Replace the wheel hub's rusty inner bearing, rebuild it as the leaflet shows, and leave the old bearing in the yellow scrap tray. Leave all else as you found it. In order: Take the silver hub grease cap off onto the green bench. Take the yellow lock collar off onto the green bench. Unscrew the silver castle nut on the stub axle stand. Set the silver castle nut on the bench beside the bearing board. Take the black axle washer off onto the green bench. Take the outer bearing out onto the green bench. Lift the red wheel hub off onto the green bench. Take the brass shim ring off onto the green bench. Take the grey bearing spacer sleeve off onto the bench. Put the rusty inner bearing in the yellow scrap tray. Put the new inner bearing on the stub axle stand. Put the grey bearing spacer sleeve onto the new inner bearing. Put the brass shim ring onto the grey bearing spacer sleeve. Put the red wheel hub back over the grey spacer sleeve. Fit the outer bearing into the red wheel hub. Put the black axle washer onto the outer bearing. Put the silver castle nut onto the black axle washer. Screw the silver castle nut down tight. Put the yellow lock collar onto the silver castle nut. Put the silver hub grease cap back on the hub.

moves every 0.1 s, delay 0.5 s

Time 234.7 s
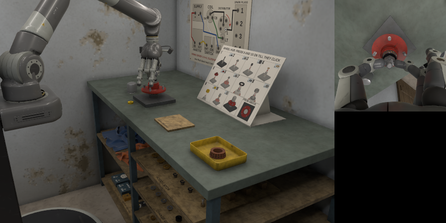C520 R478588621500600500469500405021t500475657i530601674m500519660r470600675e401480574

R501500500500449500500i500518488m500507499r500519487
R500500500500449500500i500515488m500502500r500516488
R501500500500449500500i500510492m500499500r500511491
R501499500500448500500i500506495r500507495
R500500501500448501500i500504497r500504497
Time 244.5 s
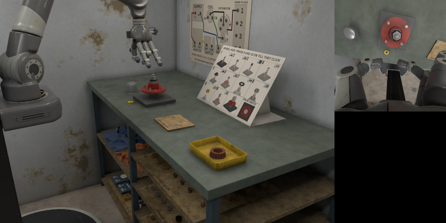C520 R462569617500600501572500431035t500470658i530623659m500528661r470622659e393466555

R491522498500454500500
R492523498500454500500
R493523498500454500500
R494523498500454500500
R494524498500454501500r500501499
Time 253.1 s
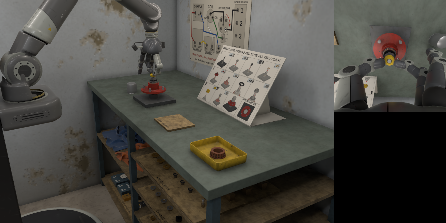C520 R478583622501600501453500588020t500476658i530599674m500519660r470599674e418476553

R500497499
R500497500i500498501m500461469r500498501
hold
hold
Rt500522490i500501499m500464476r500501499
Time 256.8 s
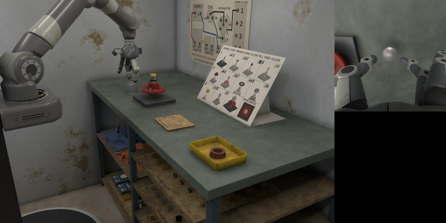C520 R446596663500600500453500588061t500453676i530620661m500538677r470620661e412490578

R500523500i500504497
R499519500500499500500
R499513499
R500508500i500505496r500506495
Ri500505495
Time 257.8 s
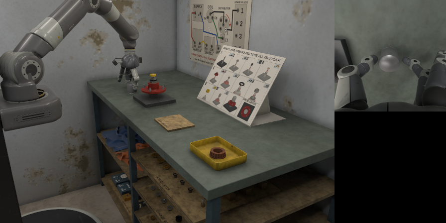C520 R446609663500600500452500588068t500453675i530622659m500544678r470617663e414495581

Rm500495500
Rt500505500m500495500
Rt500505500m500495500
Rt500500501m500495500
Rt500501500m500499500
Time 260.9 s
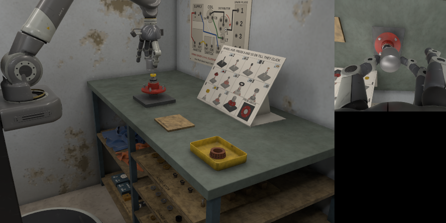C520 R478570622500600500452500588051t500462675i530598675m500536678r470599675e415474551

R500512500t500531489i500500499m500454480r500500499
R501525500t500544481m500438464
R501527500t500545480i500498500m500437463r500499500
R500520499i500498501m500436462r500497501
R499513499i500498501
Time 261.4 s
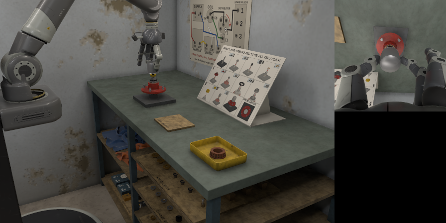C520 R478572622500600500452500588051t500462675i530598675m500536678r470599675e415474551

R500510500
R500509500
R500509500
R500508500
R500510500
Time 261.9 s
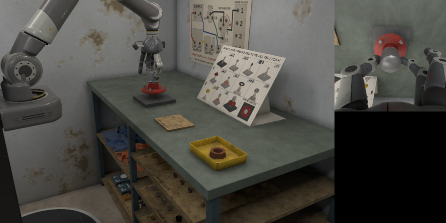C520 R478584621500600500452500588049t500463675i530596675m500536678r470596675e418477553

R499510500
R499508500
R499503500
R499498500
R499497500
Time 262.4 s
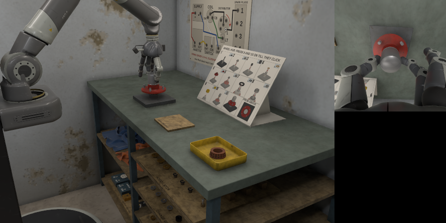C520 R479587621501600500453500588049t500463675i530596676m500536677r470596675e419477553

R500496500
R500495500
hold
hold
R500498500t500524493m500463487
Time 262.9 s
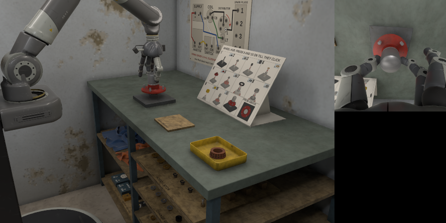C520 R479586621500600500452500588049t500463675i530596676m500536677r470596675e419477553

R500500500t500499500m500499500
Rt500499500m500501500
Rt500498500m500502500
Rt500498500m500503500
R499498500t500493500i500508496m500507500r500508496
R499493499t500482500i500516491m500516500r500518490
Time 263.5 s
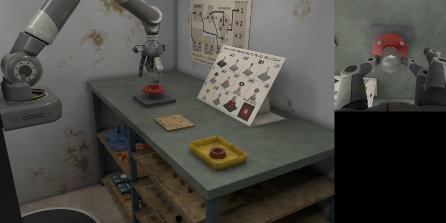C520 R479586622500600500452500588051t500462675i530596676m500536678r470596675e419477553

R500487499t500478500i500517490m500520500r500520488
R500478500t500484500i500516490r500518488
R500470500t500491500i500512492r500511492
R496463496i500510492r500508494
R491462491i500506495r500505496
R484467484
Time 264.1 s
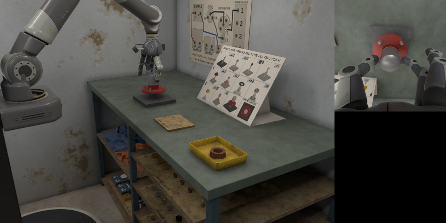C520 R478584621500600500452500588076t500450675i530606670m500549678r470607669e418476552

R477476478i500502498
R476486476
R479494479
R488499488
hold
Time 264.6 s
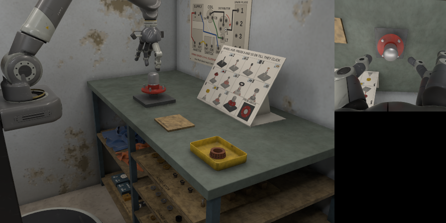C520 R476566619501600501452500588099t500438676i530624658m500560678r470624658e410469546

hold
hold
hold
hold
hold
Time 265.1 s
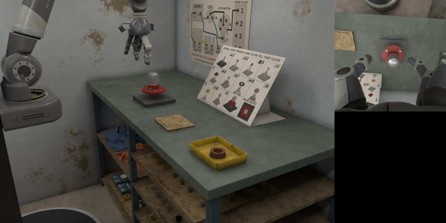C520 R466561609501600501452500588099t500437676i530624657m500560678r470624657e401463539

hold
hold
hold
hold
hold
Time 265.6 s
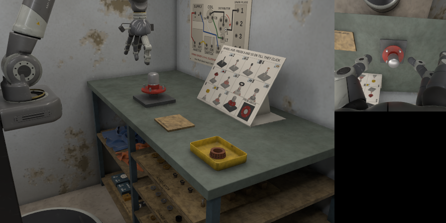C520 R466561609500600500452500588099t500437676i530624657m500560678r470624657e402464539

hold
hold
hold
hold
hold
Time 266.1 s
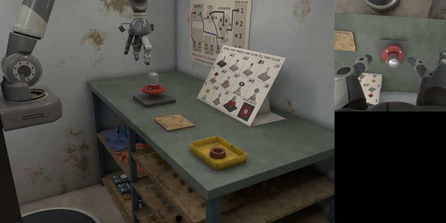C520 R466561609500600500452500588099t500437676i530624657m500560678r470624657e402464540

done
